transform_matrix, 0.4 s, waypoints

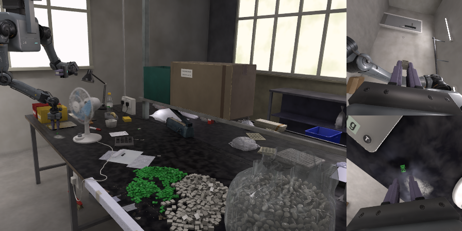R 277 -68 57, 0 0 -100, 98 20 0, 27. L 283 8 483, 0 -100 0, 0 0 100, 16. Base. Camera 1462 -1989 697, -12 96 -24, 99 13 3
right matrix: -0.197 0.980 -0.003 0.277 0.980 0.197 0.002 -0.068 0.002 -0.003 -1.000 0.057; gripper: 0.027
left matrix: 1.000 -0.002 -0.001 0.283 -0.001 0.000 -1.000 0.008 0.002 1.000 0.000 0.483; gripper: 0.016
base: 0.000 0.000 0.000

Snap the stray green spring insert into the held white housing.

right matrix: -0.188 0.982 -0.003 0.277 0.982 0.188 0.002 -0.068 0.002 -0.002 -1.000 0.010
left matrix: 1.000 -0.003 -0.001 0.283 -0.001 0.000 -1.000 0.008 0.003 1.000 0.000 0.482; gripper: 0.000
